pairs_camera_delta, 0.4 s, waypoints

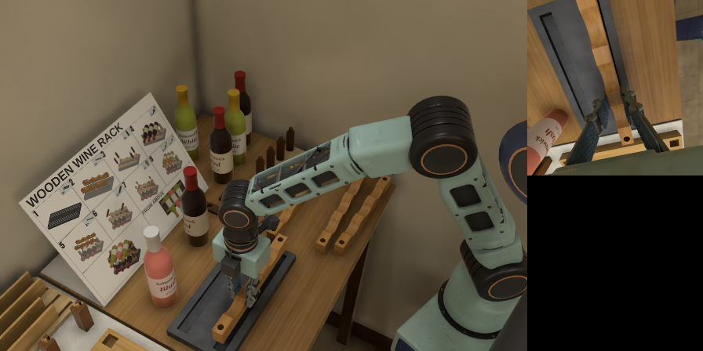R -42 247 1149, 0 70 71, 87 35 -34, 23. Base. Camera 1070, 0 -71 -71

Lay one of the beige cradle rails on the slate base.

position x=-3 y=+9 z=+3 rotation rx=-0.4 ry=+0.1 rz=+0.1 grip=-9 | base forward=+0 left=+0 turn_left=+0.0
